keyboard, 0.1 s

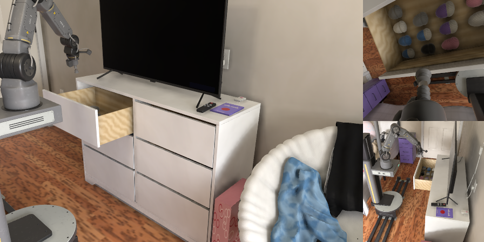R -589 393 1756, 0 94 34, 72 24 -65, 40. Camera 747, 1 36 93, 100 -3 0

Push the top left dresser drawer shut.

> a5 f13 s2 i3 e1 l1
